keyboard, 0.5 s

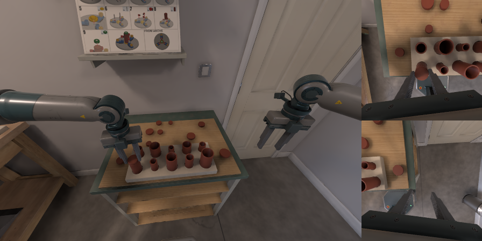R 378 412 329, 0 100 0, 99 0 -10, 62. L -210 464 300, 0 100 0, 97 0 22, 45. Base. Camera 595, 0 64 77, 100 0 0

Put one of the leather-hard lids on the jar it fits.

L> f2 z17
